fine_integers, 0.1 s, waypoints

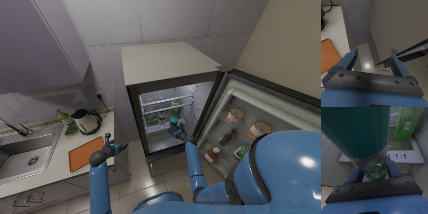R 574 -261 135, 86 20 -47, 23 -97 0, 62. L 511 154 220, 65 -28 -71, -40 -92 0, 94. Base. Head -16 46. Camera 109 -22 922, 67 -19 -72, -27 -96 0
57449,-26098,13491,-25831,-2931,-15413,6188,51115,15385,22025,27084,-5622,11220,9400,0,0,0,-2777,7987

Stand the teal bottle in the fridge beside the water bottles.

63477,-29871,13269,-25991,-2506,-15592,4400,51145,15341,22072,27082,-5624,11225,9400,-1,0,-1,-2661,8028
